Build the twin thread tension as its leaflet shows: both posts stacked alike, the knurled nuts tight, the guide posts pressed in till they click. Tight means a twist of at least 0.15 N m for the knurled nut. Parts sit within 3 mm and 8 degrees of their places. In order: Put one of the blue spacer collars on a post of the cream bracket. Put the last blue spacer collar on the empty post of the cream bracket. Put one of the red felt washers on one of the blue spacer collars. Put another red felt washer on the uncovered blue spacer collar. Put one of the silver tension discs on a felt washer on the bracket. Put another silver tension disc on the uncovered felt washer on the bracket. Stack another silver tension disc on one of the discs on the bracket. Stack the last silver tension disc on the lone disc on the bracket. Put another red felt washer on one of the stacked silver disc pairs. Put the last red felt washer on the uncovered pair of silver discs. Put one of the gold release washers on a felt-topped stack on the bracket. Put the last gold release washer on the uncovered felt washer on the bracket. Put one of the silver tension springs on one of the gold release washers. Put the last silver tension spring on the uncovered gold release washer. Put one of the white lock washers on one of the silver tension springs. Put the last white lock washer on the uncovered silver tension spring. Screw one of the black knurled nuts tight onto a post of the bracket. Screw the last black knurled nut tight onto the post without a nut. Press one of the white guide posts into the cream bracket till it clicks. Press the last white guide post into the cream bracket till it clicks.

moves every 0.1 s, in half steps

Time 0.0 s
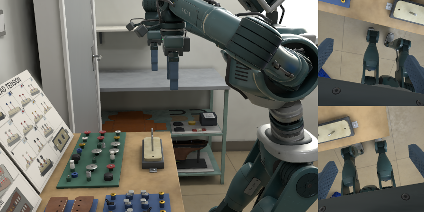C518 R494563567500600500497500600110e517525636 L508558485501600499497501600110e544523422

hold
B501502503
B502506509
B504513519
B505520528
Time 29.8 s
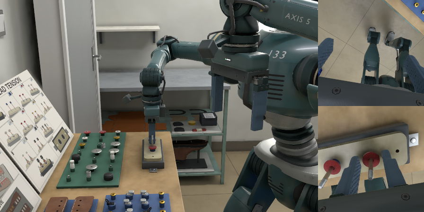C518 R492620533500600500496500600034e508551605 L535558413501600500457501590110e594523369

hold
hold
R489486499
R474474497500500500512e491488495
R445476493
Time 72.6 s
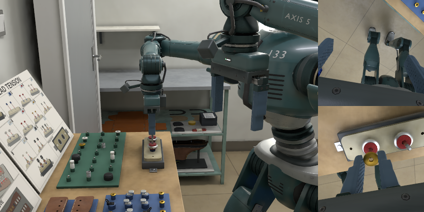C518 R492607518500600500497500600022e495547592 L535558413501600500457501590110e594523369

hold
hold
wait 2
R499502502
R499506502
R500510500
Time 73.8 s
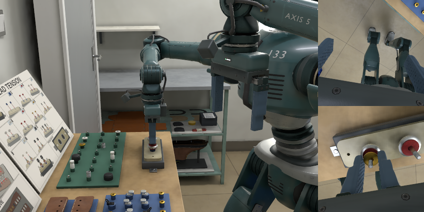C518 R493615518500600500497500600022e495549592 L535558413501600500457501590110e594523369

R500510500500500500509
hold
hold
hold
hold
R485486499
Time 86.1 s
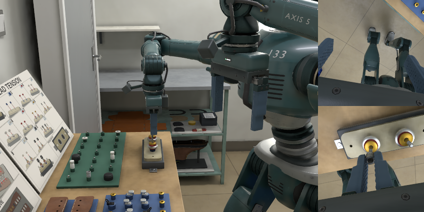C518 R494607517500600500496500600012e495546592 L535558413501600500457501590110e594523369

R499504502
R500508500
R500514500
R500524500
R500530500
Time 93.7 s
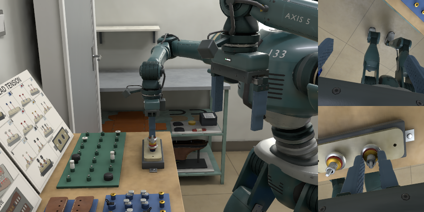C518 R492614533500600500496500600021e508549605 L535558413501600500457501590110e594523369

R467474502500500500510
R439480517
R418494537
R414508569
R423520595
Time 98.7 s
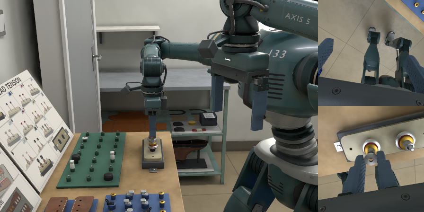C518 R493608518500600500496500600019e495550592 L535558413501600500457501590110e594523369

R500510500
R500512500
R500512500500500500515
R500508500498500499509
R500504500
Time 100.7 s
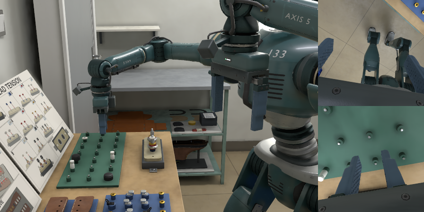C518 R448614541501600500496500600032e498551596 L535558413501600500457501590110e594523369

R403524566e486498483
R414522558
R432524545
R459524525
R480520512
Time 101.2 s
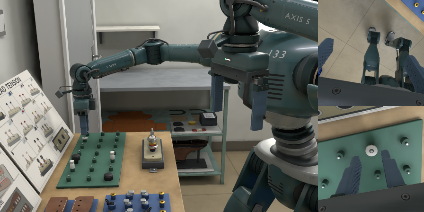C518 R431620554501600500496500600032e494553591 L535558413501600500457501590110e594523369

R495512502
hold
hold
R500500500
R500502500
R500512500
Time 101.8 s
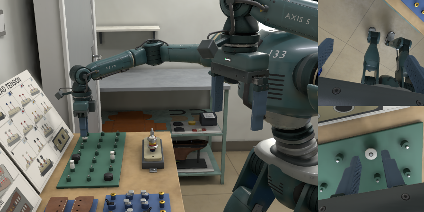C518 R430621554500600500496500600032e494553591 L535558413501600500457501590110e594523369

R500522500
R500522500
R500516500
R500510500
hold
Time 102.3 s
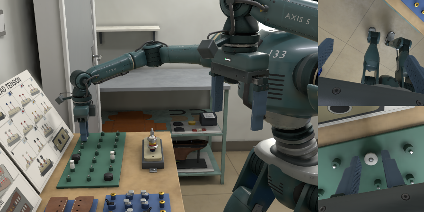C518 R430626554500600500496500600032e494554590 L535558413501600500457501590110e594523369

hold
R500498500500500500482
hold
hold
hold
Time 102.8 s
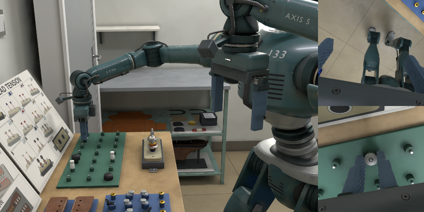C518 R430626554500600500496500600019e494554590 L535558413501600500457501590110e594523369

hold
hold
R500502500500500500494
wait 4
R500482500
R505464498
R528452490
R561454481
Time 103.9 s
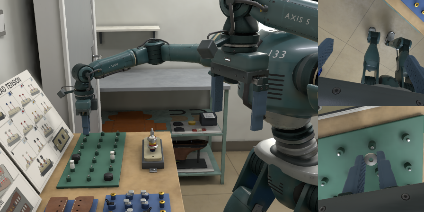C518 R434618552500600500496500600019e495553592 L535558413501600500457501590110e594523369

R588462473
R604470468
R612476465
R613478464
R613478464
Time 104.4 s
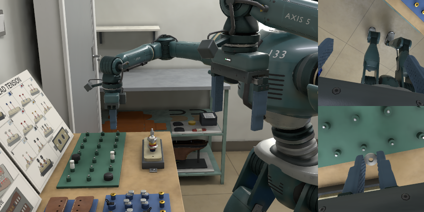C518 R461611543499600500496500600019e505550603 L535558413501600500457501590110e594523369

R616476463
R615476465
R609480466
R593488471
R572496476
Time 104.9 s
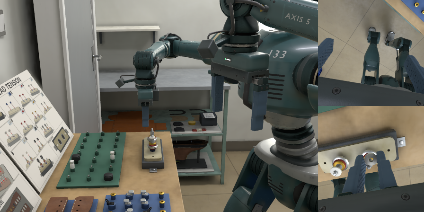C518 R488606535499600500496500600019e510549606 L535558413501600500457501590110e594523369

R542506486
R519510494
R505508498
hold
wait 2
R498502499
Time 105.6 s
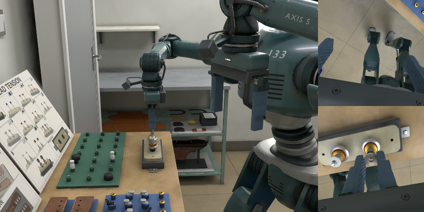C518 R492607533500600500496500600019e509550606 L535558413501600500457501590110e594523369

R498506499
R500510500
R500512500
R500512500
R500512500500500500514
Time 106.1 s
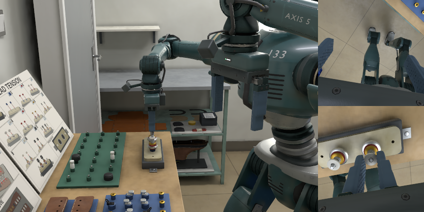C518 R492610533500600500496500600019e509550606 L535558413501600500457501590110e594523369

R500508500500500500509
hold
hold
hold
hold
R487486500
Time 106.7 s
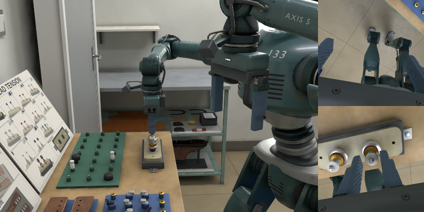C518 R492611533500600500496500600028e509550606 L535558413501600500457501590110e594523369

R468476496500502500511
R443480478500510500500e467492473
R428494456500522500500e446494452
R429508425500536500500
R443520400500544500500
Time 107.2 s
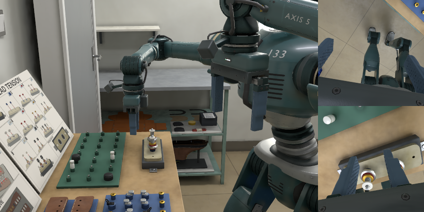C518 R476609522501600500515500599039e499550596 L535558413501600500457501590110e594523369

R453526386500550500500
R455530382499552502500
R455530382499552502500
R456530385499552502500
R463528400500552500500
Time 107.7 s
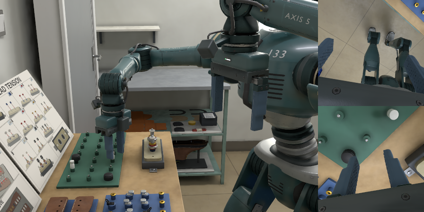C518 R464616492500600501558499582039e482554567 L535558413501600500457501590110e594523369

R472528421499548502500
R483526452497536501500
R492524477497520501500
R497514494
hold
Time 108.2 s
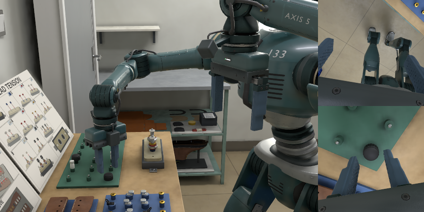C518 R461621484500600500574500567039e480558555 L535558413501600500457501590110e594523369

R500500500500500500500
hold
hold
R501518498e499498497
R501534498e500506496
R500536500
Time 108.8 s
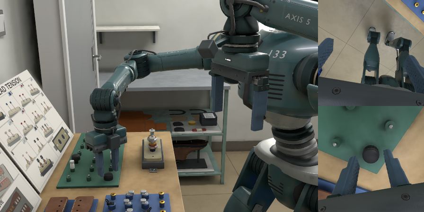C518 R461625483500600500574500567039e480558555 L535558413501600500457501590110e594523369

R500526500
R500514500
R500504500
hold
R500500500500500500479
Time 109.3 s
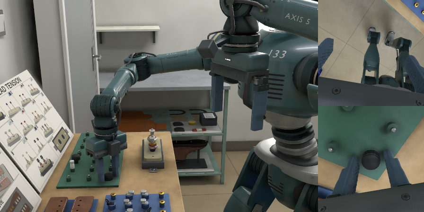C518 R461628483500600500574500567038e480560554 L535558413501600500457501590110e594523369

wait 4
R500500500500500500492
hold
hold
R500484500
R502468501500498500500
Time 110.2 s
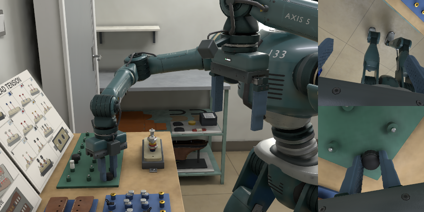C518 R461627483500600500574500567025e480559555 L535558413501600500457501590110e594523369

R509450509500480500500
R518442521500458500500
R534446539500428500500
R549456556500404500500
R558466566502392501500
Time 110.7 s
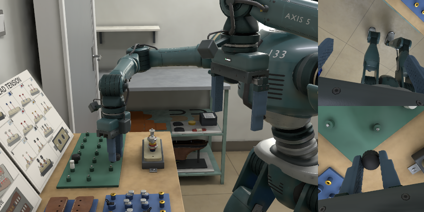C518 R467614491500600499535501594025e481553564 L535558413501600500457500590110e594523369

R561472567502388501500
R561476567503390499500
R560478569501390498500
R562478570501388498500e534482571
R561480567503390499500
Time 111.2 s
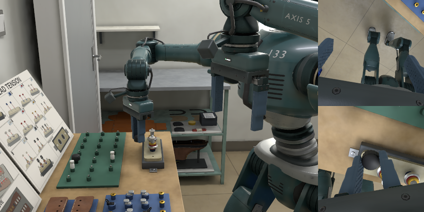C518 R484607508500600499440500580025e489550583 L535558413501600500457500590110e594523369

R553488558502390501500
R540496544500400500500
R522506523501434498500
R509510509501468498500
R502508501
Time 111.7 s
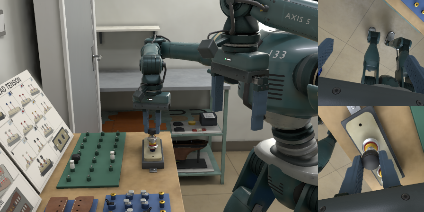C518 R492607518500600500402500521025e495550593 L535558413501600500457501590110e594523369

hold
hold
R500502500
R500504500
R500508500
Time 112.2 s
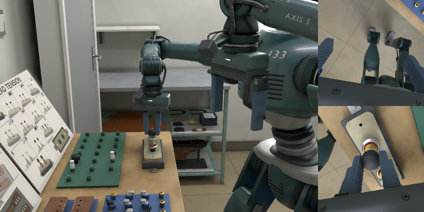C518 R493608518500600500402500521025e495550593 L535558413501600500457501590110e594523369

R500510500500508500500
R500506500500550500500
R500504500500596500500e499498497
R500504500500620500500
R500504500500624500500
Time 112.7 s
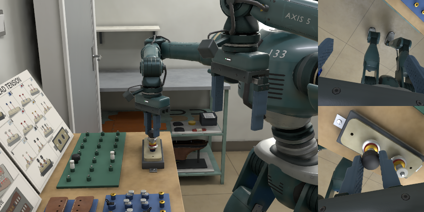C518 R493608518500600500436500577025e495550592 L535558413501600500457500590110e594523369

R500504500500626500500
R500504500500626500500
R500504500500628500500e498496499
R500504500498628499500
R500504500498624499500
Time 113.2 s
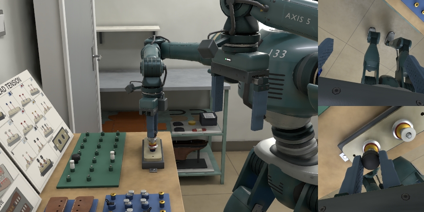C518 R493608517499600500542500591025e495550592 L535558413501600500457500590110e594523369

R500504500498626499500
R500504500498626499500
R500504500498626499500
R500504500498626499500e501500498
R500502500498628499500
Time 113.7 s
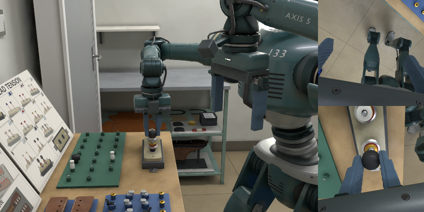C518 R493608517500600500600500502025e495551592 L535558413501600500457500590110e594523369

R500502500498626499500
R500502500498626499500
R500502500498626499500e501498503
R500502500498626499500
R500502500498626499500
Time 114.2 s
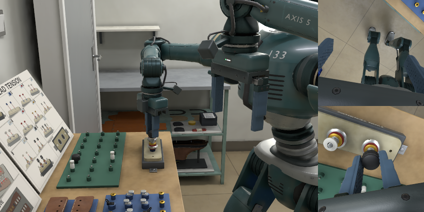C518 R492609517499600500545500411025e495551592 L535558413501600500457501590110e594524369

R500502500498624499500
R500502500498624499500e501500498
R500502500498626499500
R500502500498626499500
R500502500498624499500
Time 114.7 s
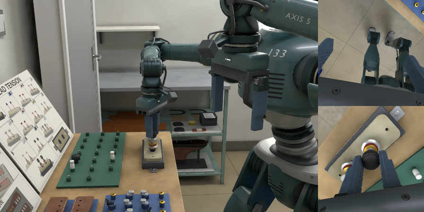C518 R492609518500600501439500421025e495552592 L535558413501600500457501590110e594523369

R500502500498624499500e502498505
R500502500498618499500
R500502500498576499500
R500502500500530500500
hold
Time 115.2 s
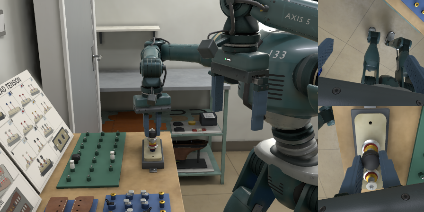C518 R493609518500600500403500476025e495552592 L535558413501600500457501590110e594523369

hold
R500502500500500500515
R500502500500500500507
hold
hold
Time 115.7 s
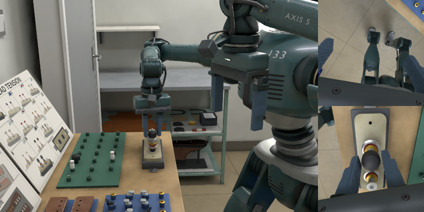C518 R493609518500600500403500477032e495552592 L535558413501600500457501590110e594524369

R500500500500490500500
R498498499500450500500
R498498499500404500500
R500498500500380500500e500496500
R502500501500376500500
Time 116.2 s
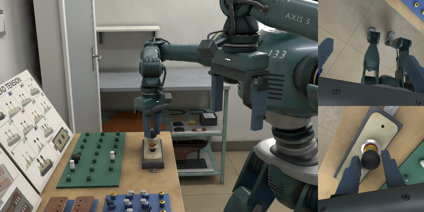C518 R492609518500600500439500421032e495552592 L535558413501600500457501590110e594523369

R500500500499376502500
R500502500499376502500
R500500500500376500500e499494497
R500500500500374500500
R500500500500374500500
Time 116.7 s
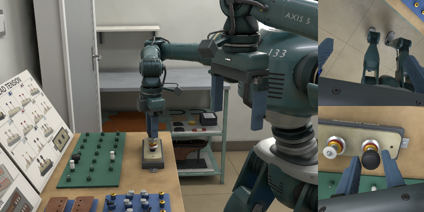C518 R492609517500600500546500411032e495551592 L535558413501600500457501590110e594523369

R500500500500376500500
R500500500500376500500
R500500500499376502500e501494503
R500500500499376502500
R500500500502376501500
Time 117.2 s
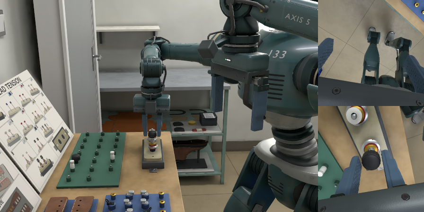C518 R492609518500600500600500502032e495551593 L535558413501600500457501590110e594523369

R500500500502374501500
R500500500500376500500
R500500500500376500500e500494500
R500500500500374500500
R500500500500374500500
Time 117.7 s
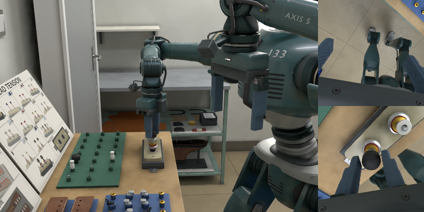C518 R492609517500600500541500591032e495550592 L535558413501600500457501590110e594523369

R500500500500376500500
R500500500500376500500
R500500500500376500500e499492502
R500500500502374501500
R500500500501374503500
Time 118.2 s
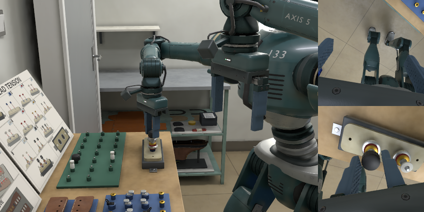C518 R492609517500600500436500577032e495550592 L535558413501600500457501590110e594523369

R500500500500374500500
R499500502500382500487
R500500500500426500500
R500500500500472500500
hold
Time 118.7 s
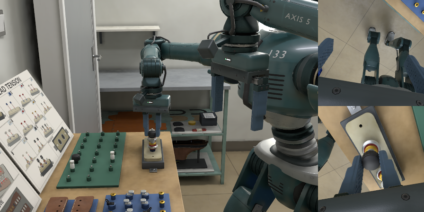C518 R493609517500600500402500520025e495550592 L535558413501600500457501590110e594523369

R500500500500508500500
R500500500500550500493
R500500500500594500500e498492499
R500500500500620500500
R500500500500624500500
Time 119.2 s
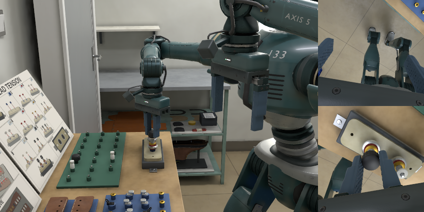C518 R492609517500600500436500577025e495550592 L535558413501600500457501590110e594523369

R500500500500626500500
R500500500500626500500
R500500500498624499500
R500500500498624499500
R500500500498626499500e501498498
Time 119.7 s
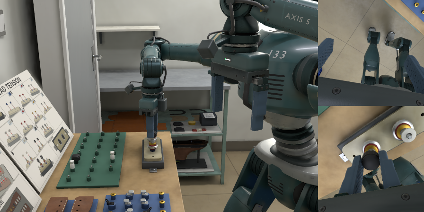C518 R492609518500600500541500591025e495551592 L535558413501600500457501590110e594523369

R500500500498624499500
R500500500498624499500
R500500500498624499500
R500500500500626500500e499496502
R500500500500626500500
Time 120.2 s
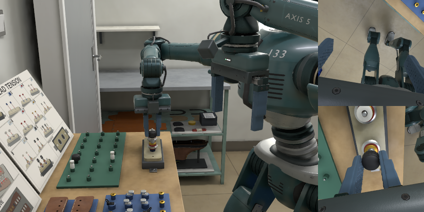C518 R493609518500600500600500502025e495551592 L535558413501600500457501590110e594523369

R500500500498624499500
R500500500498626499500
R500500500500624500500
R500500500500624500500e499498502
R500500500498626499500
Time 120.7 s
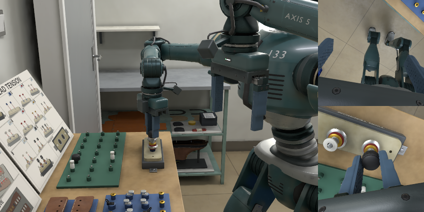C518 R493609518500600500546500411025e495551592 L535558413501600500457501590110e594523369

R500500500498624499500
R498500499498626499500
R498500499498626499500
R498500499498626499500e501498498
R500500500500624500500
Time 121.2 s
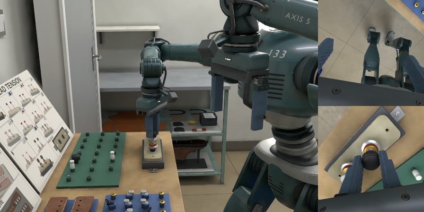C518 R493609517500600500440500420025e495552592 L535558413501600500457500590110e594523369

R500500500500624500500
R500500500498616499514
R500500500498576499507
R500500500500530500500
hold
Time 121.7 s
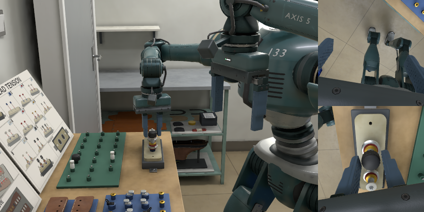C518 R492609517500600500403500476032e495553592 L535558413501600500457501590110e594523369

hold
hold
R500500500500450500500e499490502
R500500500500400500500
R500500500500376500500
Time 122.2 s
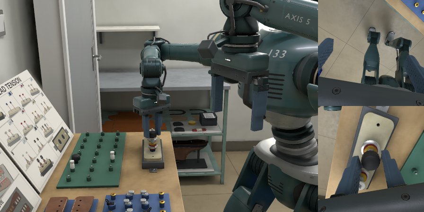C518 R492609517500600500424500435032e495551592 L535558413501600500457501590110e594523369

R500500500500374500500
R500500500500376500500
R500500500499376502500
R500500500499376502500e501494503
R500500500502374501500
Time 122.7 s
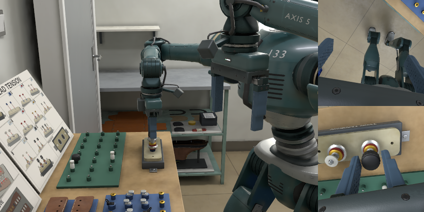C518 R492609517500600500525500403032e495552592 L535558413501600500457501590110e594523369

R500500500502374501500
R500500500500376500500
R499500502500378500500
R499500502500376500500e501492503
R500500500500376500500
